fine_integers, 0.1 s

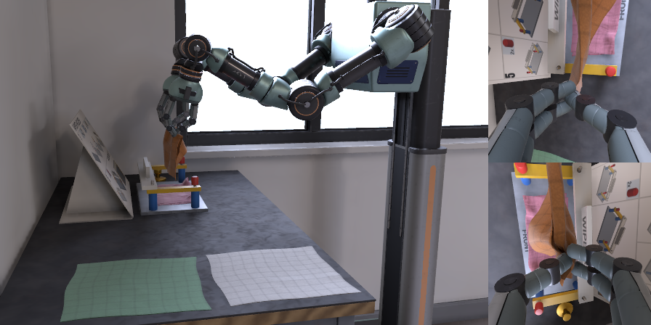R 670 -90 237, 24 18 -95, 97 2 24, 0, tips 0 -6 142, 12 5 143, -12 8 145. L 667 84 239, 25 -17 -95, -97 -2 -25, 0, tips 0 3 145, 12 -2 145, -12 -3 146. Base. Camera 770 1484 426, -20 -96 -19, -98 20 1
67046,-9048,23726,21134,22169,4647,0,0,-583,14203,1152,529,14334,-1152,790,14496,66656,8407,23880,-21525,21605,-4584,0,0,309,14466,1152,-159,14539,-1151,-347,14604,0,0,0

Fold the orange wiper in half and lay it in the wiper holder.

67156,-8927,23666,21132,22171,4614,0,0,1644,12722,1151,-1135,13456,-1152,-1266,13456,66767,8525,23797,-21537,21615,-4600,41,0,-2613,12433,1151,2015,13235,-1151,1975,13264,-2197,-4512,-11
